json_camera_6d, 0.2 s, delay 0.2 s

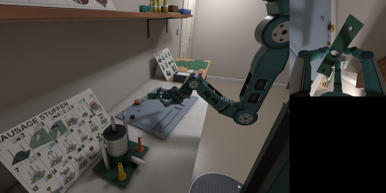R 106 -11 852, -55 -5 83, 3 -100 -4, 41, tips 0 -34 152, 23 14 150, -22 13 151. Base. Camera 1414, -5 -88 -47
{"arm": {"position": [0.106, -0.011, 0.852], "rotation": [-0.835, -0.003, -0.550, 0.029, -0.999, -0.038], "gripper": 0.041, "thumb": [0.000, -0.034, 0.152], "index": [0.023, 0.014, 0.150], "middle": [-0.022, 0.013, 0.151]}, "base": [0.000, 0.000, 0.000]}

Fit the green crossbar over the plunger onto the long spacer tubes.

{"arm": {"position": [0.087, -0.007, 0.825], "rotation": [-0.695, 0.243, -0.677, -0.154, -0.970, -0.191], "gripper": 0.026, "thumb": [0.000, -0.017, 0.146], "index": [0.021, 0.003, 0.147], "middle": [-0.016, 0.001, 0.147]}, "base": [0.000, 0.000, 0.000]}
